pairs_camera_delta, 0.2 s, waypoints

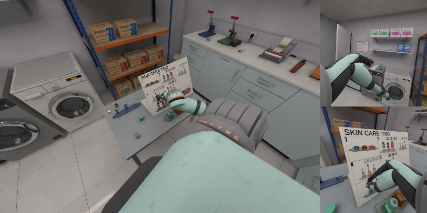R -9 -37 666, -58 37 72, 28 -75 60, 2, tips 13 28 105, 13 49 106, 6 37 55. L -518 289 3, -9 -40 91, 91 35 24, 81, tips 13 10 103, 18 -89 104, 3 -89 105. Base. Head -49 51. Camera 656, 1 -63 -78

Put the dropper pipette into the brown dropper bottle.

R: position x=+51 y=-9 z=+4 rotation rx=+0.0 ry=+0.9 rz=+0.6 grip=-2 thumb thumb_x=+1 thumb_y=+8 thumb_z=-2 index index_x=+2 index_y=-9 index_z=-3 middle middle_x=+0 middle_y=+0 middle_z=+0 | L: position x=+0 y=+0 z=+0 rotation rx=-0.1 ry=+0.0 rz=+0.0 | base forward=+0 left=+0 turn_left=+0.0 | head pan=+0.1 tilt=+0.0
